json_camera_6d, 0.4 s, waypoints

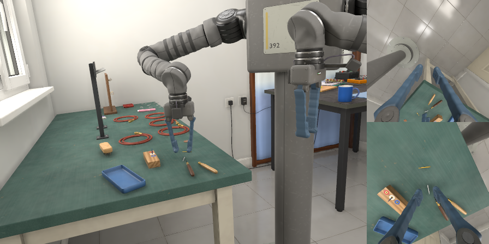R -3 91 973, 8 97 24, 98 -4 -19, 30. L 310 18 693, 8 97 24, -72 22 -66, 30. Camera 367, -8 -97 -24
{"right": {"position": [-0.003, 0.091, 0.973], "rotation": [0.172, -0.250, 0.953, 0.981, -0.040, -0.188], "gripper": 0.030}, "left": {"position": [0.310, 0.018, 0.693], "rotation": [0.691, 0.125, -0.712, -0.719, 0.221, -0.659], "gripper": 0.030}}

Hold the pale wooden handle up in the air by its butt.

{"right": {"position": [-0.003, 0.096, 0.975], "rotation": [0.181, -0.252, 0.951, 0.981, -0.029, -0.194], "gripper": 0.012}, "left": {"position": [0.311, 0.019, 0.692], "rotation": [0.683, 0.123, -0.720, -0.726, 0.222, -0.650], "gripper": 0.030}}
